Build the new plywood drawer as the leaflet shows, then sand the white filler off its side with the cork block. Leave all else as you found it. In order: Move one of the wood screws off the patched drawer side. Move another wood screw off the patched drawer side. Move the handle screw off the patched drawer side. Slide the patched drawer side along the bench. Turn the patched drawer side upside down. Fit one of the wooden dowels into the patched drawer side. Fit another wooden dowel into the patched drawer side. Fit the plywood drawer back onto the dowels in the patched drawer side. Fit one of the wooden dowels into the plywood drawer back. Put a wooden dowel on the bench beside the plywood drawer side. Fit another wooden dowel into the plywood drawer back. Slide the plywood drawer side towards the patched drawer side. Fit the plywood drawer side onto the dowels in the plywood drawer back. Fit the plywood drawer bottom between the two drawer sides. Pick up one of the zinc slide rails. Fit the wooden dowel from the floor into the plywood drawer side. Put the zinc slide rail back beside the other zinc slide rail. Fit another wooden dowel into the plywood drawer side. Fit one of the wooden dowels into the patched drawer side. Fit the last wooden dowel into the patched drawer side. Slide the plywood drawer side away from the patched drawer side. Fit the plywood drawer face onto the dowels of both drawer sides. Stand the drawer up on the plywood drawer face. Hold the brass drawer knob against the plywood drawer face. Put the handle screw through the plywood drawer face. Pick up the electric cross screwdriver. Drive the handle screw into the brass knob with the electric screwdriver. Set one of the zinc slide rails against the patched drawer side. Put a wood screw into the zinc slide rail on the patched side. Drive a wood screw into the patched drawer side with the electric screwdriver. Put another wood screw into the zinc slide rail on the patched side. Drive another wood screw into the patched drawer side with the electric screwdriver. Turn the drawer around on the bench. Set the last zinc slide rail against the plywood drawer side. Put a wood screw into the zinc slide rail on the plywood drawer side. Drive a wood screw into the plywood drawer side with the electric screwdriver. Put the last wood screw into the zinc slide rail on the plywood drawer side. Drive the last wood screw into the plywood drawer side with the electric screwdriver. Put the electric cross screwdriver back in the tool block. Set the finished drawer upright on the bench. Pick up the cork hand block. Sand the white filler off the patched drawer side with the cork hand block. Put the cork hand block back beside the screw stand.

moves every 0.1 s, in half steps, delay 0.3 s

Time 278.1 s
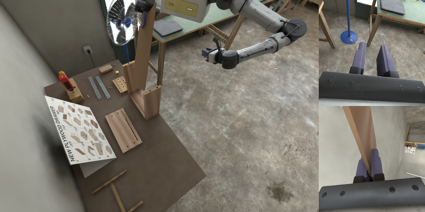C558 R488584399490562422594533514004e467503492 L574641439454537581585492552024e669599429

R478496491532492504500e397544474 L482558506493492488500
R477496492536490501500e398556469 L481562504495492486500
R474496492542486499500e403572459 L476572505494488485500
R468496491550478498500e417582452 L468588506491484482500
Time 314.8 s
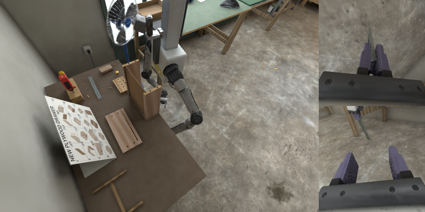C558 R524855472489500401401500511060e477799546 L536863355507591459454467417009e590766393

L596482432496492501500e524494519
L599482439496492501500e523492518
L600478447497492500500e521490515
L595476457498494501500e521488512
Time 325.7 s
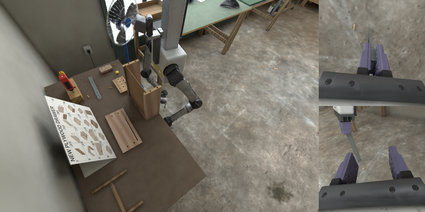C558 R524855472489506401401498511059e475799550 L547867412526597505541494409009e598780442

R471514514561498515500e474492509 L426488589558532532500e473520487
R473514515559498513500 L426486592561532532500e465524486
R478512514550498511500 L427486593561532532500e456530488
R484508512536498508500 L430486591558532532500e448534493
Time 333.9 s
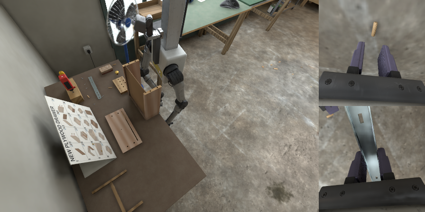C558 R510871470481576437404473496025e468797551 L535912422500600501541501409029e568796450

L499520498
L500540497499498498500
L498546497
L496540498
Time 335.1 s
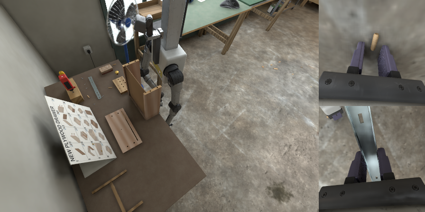C558 R510871470481576437404473496025e468797551 L535924422500600500542500409029e551800441

hold
hold
hold
L497500500
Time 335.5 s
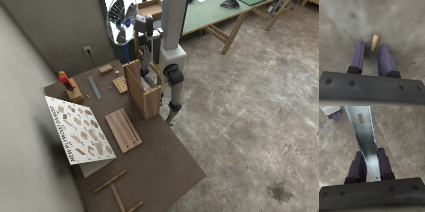C558 R510871470481576437404473496025e468797551 L535923422500600500542500409024e552800441

hold
hold
hold
hold
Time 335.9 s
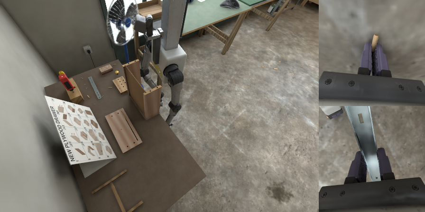C558 R510871470481576437404473496025e468797551 L535924422500600500542500409007e552800441

hold
R500494500 L500496500e497496500
R500488500e503488500 L500488500e497488500
R500480500e503478500 L500480500e497478500
R500472500e502470499 L500472500e497470500
R500462500e500462500 L500462500e501462502
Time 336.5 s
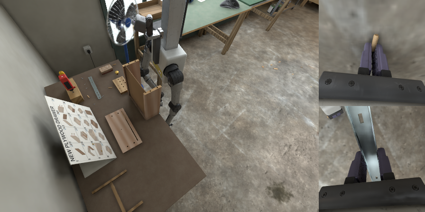C558 R510870470481576437404473496025e468797551 L535923422500600500542500409007e551799441

R500454500e498458501 L500454500e509458506
R500448500e497456502 L500448500e521456512
R500450500e497458502 L501450502e517456510
R500454500e498458501 L501454502e508458504
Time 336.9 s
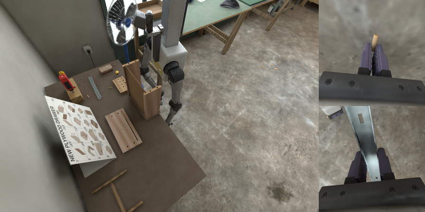C558 R510863470481576437404473496025e468791551 L535916422500600500542500409007e552793441

R500456500e500458500 L500458500e500458500
R500458500e500458500 L499460498e499458498
R500460500e502460499 L499462498e496460498
R500460500e500460500 L500460500e500460500
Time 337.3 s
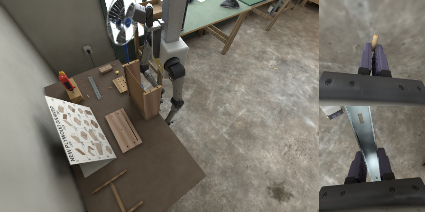C558 R510853470481576437404473496025e468782551 L535905422500600500542500409007e555784443

R500460500e502460499 L500460500e500460500
R500460500e502460499 L500460500e499460498
R500458500e500458500 L500458500e501458502
R500458500e502458499 L500458500e500458500
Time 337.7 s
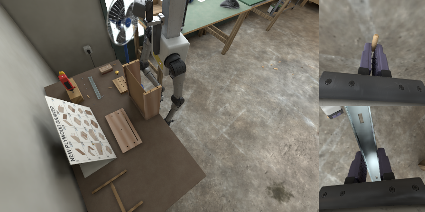C558 R510844470481576437404473496025e467773551 L535897422500600500542500409007e554775443

R500458500e500458500 L500458500e501458502
R500458500e500460500 L502458499e500458500
R500460500e502458499 L500460500e496458498
R500458500e502458499 L500460500e499458498
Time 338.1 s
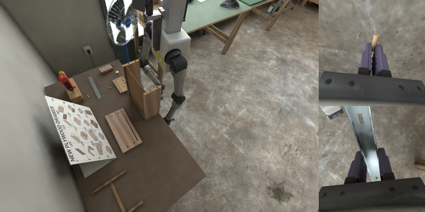C558 R510835470481576437404473496025e467764551 L535888422500600500542500409007e555766443

R500458500e502458499 L499460498e499458498
R500458500e500458500 L500458500e501458502
R500458500e500458500 L500458500e501458502
R500458500e500458500 L501458502e501458502
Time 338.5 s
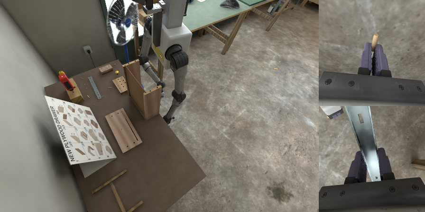C558 R510826470481576437404473496025e468755551 L535879422500600500542500409007e554757443

R500458500e502458499 L500460500e499458498
R500460500e502458499 L500462500e496460498
R500460500e502460499 L499460498e499460498
R500458500e500458500 L500458500e504458502
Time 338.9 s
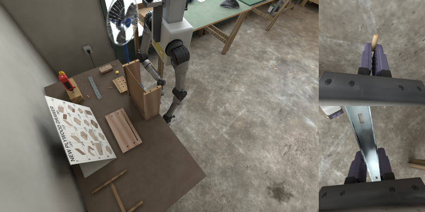C558 R510817470481576437404473496025e467746551 L535870422500600500542500409007e555748443

R500458500e500458500 L500458500e503458500
R500460500e502460499 L501460502e500460500
R500462500e502460499 L500462500e495460496
R500466500e503460498 L500468500e484460492
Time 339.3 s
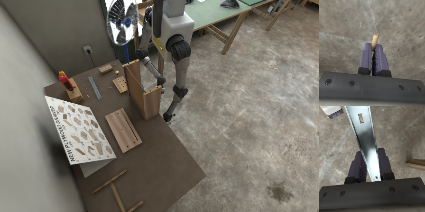C558 R510808470481576437404473496025e467737551 L535861422500600500542500409007e555740443

R500474500e506464498 L499476498e475466486
R499484498e506478498 L499484498e484478492
Re502492499 L500492500e497490500
Le504498502
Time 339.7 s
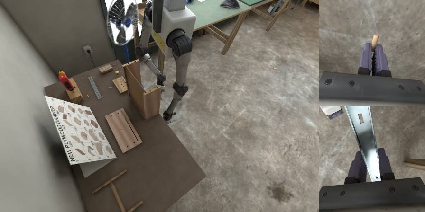C558 R510801470481576437404473496025e468729551 L535854422500600500542500409007e553731442

hold
hold
hold
R500498500
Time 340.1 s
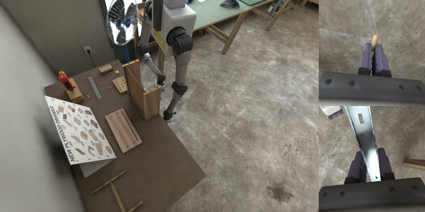C558 R510800470481576437404473496025e468726551 L535852422500600500542500409007e551728441

R500494500 L500496500e500496500
R501488502e500488500 L500488500e500488500
R500478500e500480500 L500480500e500480500
R500470500e500472500 L500472500e498472501
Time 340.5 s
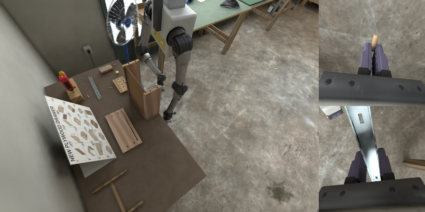C558 R510799470481576437404473496025e468726551 L535852422500600500542500409007e551728441

R500464500e500464500 L500462500e501464502
R498456501e500458500 L500454500e508458504
R500448500e497456502 L500450500e517456510
R500448500e497458502 L500448500e521456512
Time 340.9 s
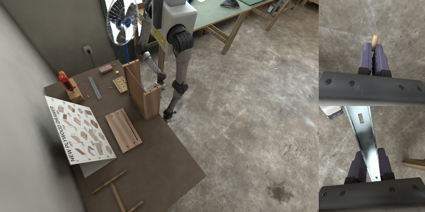C558 R510794470481576437404473496025e468722551 L535847422500600500542500409007e551724441

R500454500e500458500 L500454500e509458506
R500458500e500458500 L500460500e500458500
R499458498e500460500 L500460500e500460500
R499458498e500458500 L500458500e504458502
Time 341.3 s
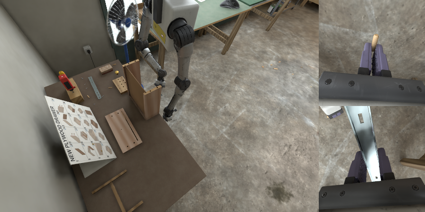C558 R510784470481576437404473496025e468713551 L535836422500600500542500409007e554715443

R500460500e502458499 L501460502e499458498
R500458500e502458499 L500458500e500458500
R500458500e502458499 L499458498e499458498
R500456500e500458500 L500458500e501458502
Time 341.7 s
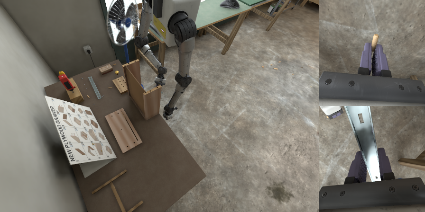C558 R510775470481576437404473496025e467704551 L535828422500600500542500409007e555706443

R500458500e500458500 L500460500e500458500
R500460500e502460499 L500460500e499460498
R500462500e502460499 L500460500e496460498
R502458499e502458499 L500458500e501458502
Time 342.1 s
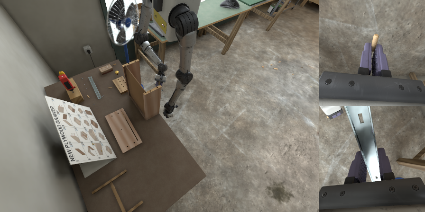C558 R510766470481576437404473496025e467695551 L535819422500600500542500409007e555697443

R500458500e500458500 L500460500e500458500
R501456502e500460500 L500458500e503458500
R500460500e500458500 L500460500e500458500
R500460500e500458500 L500460500e500458500
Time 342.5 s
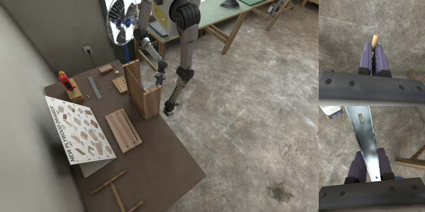C558 R510757470481576437404473496025e468686551 L535810422500600500542500409007e555688443

R500458500e500460500 L500458500e501460502
R500458500e500458500 L500458500e501458502
R500460500e502458499 L501462502e496460498
R500460500e500458500 L500460500e496458498
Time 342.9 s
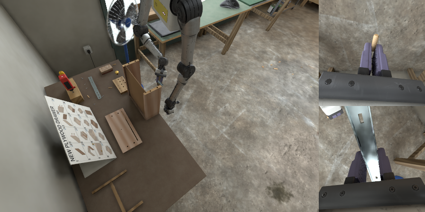C558 R510748470481576437404473496025e468677551 L535801422500600500542500409007e555679443

R500456500e500458500 L499456498e500458500
R500456500e500458500 L500458500e500458500
R500458500e500458500 L500460500e499458498
R500462500e502460499 L500462500e495460496
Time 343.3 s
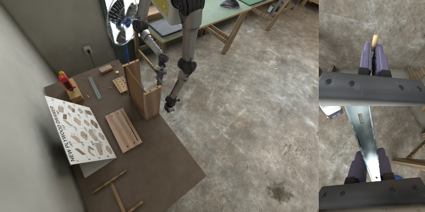C558 R510739470481576437404473496025e468668551 L535792422500600500542500409007e554671443

R500466500e503460498 L499466498e484460492
R500474500e506464498 L500474500e476466488
R500484500e504478499 L499484498e486478491
R500492500e502492499 L500492500e499492498
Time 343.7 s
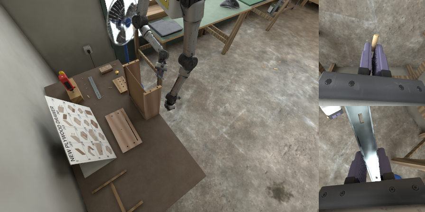C558 R510732470481576437404473496025e468659551 L535785422500600500542500409007e554662443

hold
hold
hold
hold
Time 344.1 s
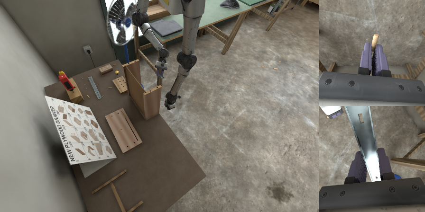C558 R510728470481576437404473496025e468654551 L535781422500600500542500409007e551657441

hold
B500500504
B500500513
B500500524
B500500534
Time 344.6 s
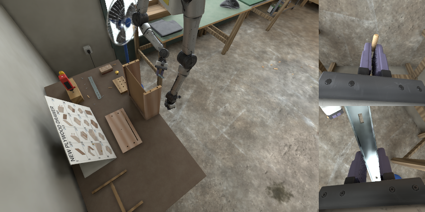C558 R510728470481576437404473496025e468654551 L535781422500600500542500409007e551657441

B500500544
B500500553
B500500561
B500500567
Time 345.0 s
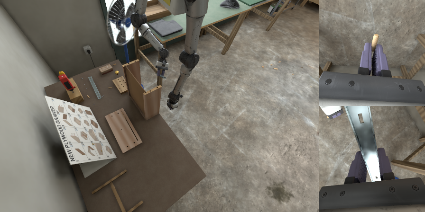C558 R513728469486576436404473489025e466654547 L542781423500600500549500413007e555657443

B500500573
B500500577
B500500580
B500500580
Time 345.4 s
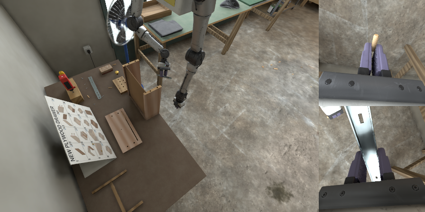C558 R519728467498576435408473471025e459654536 L556781427500600500564500424007e565657449

B500500580
B500500579
B500500575
B500500570
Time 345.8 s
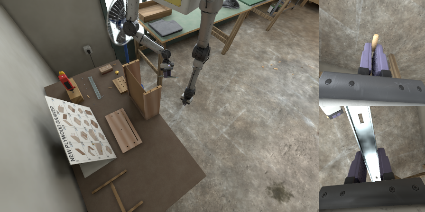C558 R529728466514576436418473450025e453654519 L574781437500600500581500441007e577657460

B500500564
L500500500 B500500557
B500500549
B500500539
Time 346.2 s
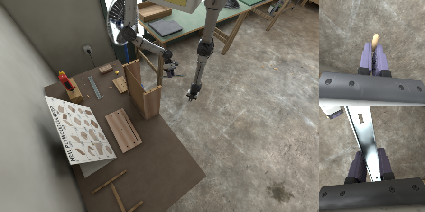C558 R537728468528576441430473433025e452654503 L588781449500600500592500460007e586657473

B500500529
B500500519
hold
hold
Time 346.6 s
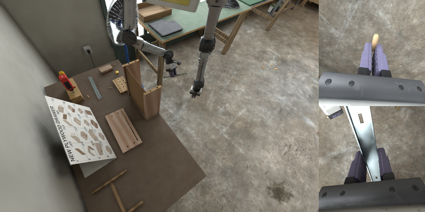C558 R542728470535576445440473424025e453654492 L595781458500600500596500473007e590657482

hold
R480490500506510495500 L492480493497502502500 B500500501
R457480499513522488500 L484456485491502504500
R430470499521534482500 L473434483486504508500
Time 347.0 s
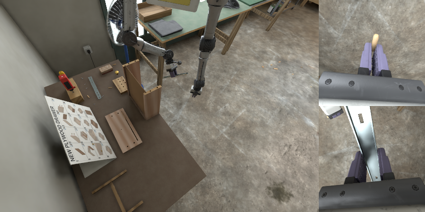C558 R542728470537576446442473423025e453654489 L596781459500600500597500475007e591657484

R416462497526542478500 L467418475483504510500
R408456493528548477500 L465408469478504511500
R405456495529550476500 L464404467478506511500
R403456499529552476500 L462402468478506511500
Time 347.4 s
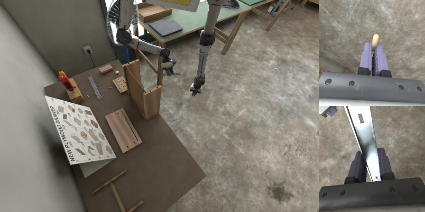C558 R532723470535579449427489433025e444653491 L592770456496600493596502473007e593655498

R403454497529554479500 L462400466477506512500
R402454495527554480500 L462400466477506512500
R403456497527554480500 L464400464478506511500
R403456497526556481500 L462400466479506513500e504478539
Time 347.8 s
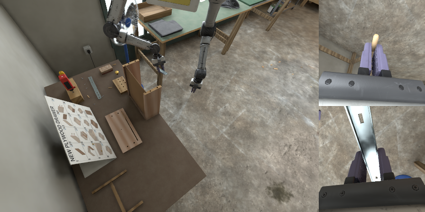C558 R511713469531584455407516466025e423646499 L584749449488597478595505469007e595648516

R402454495524556482500 L461400467479506513500e503478535
R403454497525556484500 L462398466478506511500
R403454497525556484500 L462398466477506512500
R402454495524558485500 L462400466477504512500
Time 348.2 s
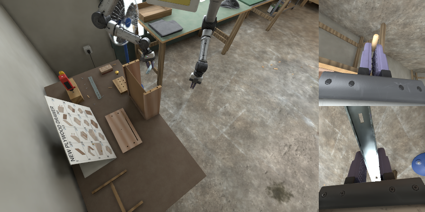C558 R490703468526588461406532510025e407636508 L576728442479591464593508464007e597643526

R402454495523560488500 L462398466478504511500
R402454498523560488500 L461398467478506511500
R403454497522558489500 L464398467478506511500
R402454495520558490500 L464398467478506511500e500498503
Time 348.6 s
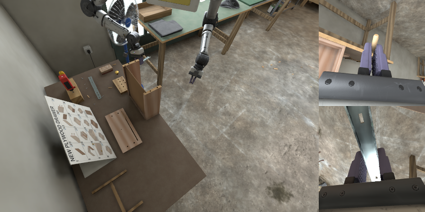C558 R469693468521592468424536554025e393621515 L568706435470582451591509460007e599639531

R402456495520560490500 L462398466478506511500e496502498
R404472491520562490500 L462398466477506512500e495506494
R409496485520562493500 L462398468478506514500e495510489
R415526476519562496500 L464400467478506511500
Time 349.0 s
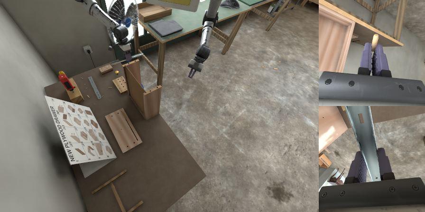C558 R448684467516595475459530586025e382604520 L561684428462571441589509455007e599638533

R419548468518560497500 L462400466478506511500
R420562465516560498500 L457410462478506511500
R421564466514562499500 L452422458478506511500
R419562468514564499500 L444436451478506511500
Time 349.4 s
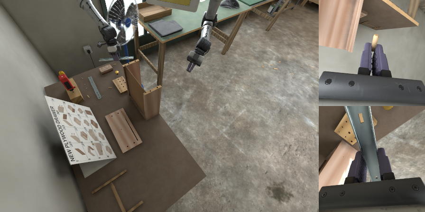C558 R429685463512598483504517599025e378594522 L553662421454557432586509449007e597640531

R420562465514564502500 L438450446479506513500e454534444
R420562465514562502500 L431464439479506513500e449534441
R420562465512562503500 L424476437478504511500e451532434
R424560467511560505500 L420488432478504511500e458528429
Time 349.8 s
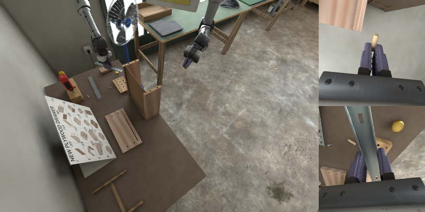C558 R412699456507599490549505587025e380601518 L542646411447542426583507444007e593646522

R431558471511556505500 L417494432478506511500e458524426
R453554480508538504500 L416496430478506511500
R477548489502518503500 L416496430478506511500
R493532498500506503500 L417496432480506510500
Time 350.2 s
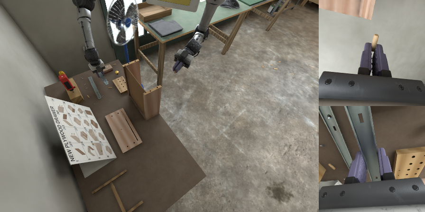C558 R395713449502600498582500557025e385611511 L525642397441525423580505441007e582653508

L419498430481506511500
L429500438483504510500
L441504447488502507500
L458512459494502502500
